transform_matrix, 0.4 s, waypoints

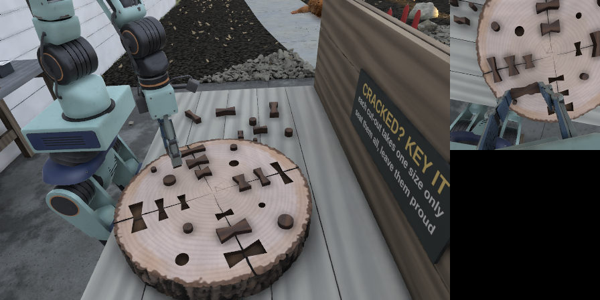R 298 -144 154, 1 2 -100, 44 -90 -1, 69. Base. Camera 501 -721 574, -9 80 -59, 100 5 -8
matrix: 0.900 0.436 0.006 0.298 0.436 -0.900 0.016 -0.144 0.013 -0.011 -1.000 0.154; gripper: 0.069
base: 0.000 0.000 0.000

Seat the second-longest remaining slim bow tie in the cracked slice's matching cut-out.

matrix: 0.917 0.400 0.002 0.275 0.400 -0.917 0.009 -0.238 0.005 -0.008 -1.000 0.137; gripper: 0.059
